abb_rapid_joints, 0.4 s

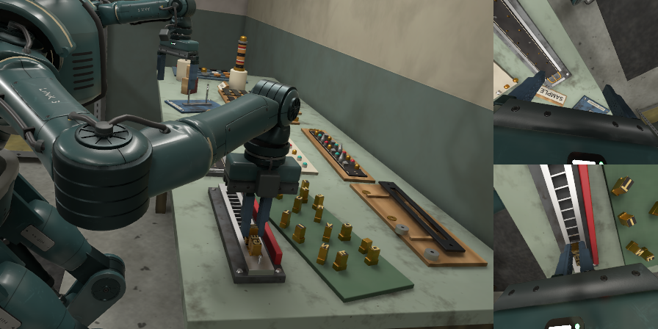R joints 73 62 -71 111 -96 97 -43, 422 -291 849, 0 -1 -100, 100 1 0, 13. L joints 94 89 -78 121 -82 104 -103, 329 399 934, -1 0 -100, -70 71 0, 110. Torso joints 289. Base. Camera 237 -886 1201, 24 90 -36, 97 -20 14
T_ROB_R: MoveAbsJ [73.3,62.4,-70.8,111.2,-95.7,97.2,-43.5], vmax, fine, tool0;
T_ROB_R: g_MoveTo 13.3;
T_ROB_L: MoveAbsJ [94.0,89.2,-78.4,120.6,-81.5,103.6,-103.1], vmax, fine, tool0;
T_ROB_L: g_MoveTo 110.0;
Set_torso [289.1];
Set_base [0.0,0.0,0.0];

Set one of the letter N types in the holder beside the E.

T_ROB_R: MoveAbsJ [72.6,62.6,-71.1,111.2,-96.3,96.4,-43.6], vmax, fine, tool0;
T_ROB_R: g_MoveTo 8.3;
Set_base [-0.2,-0.1,0.0];
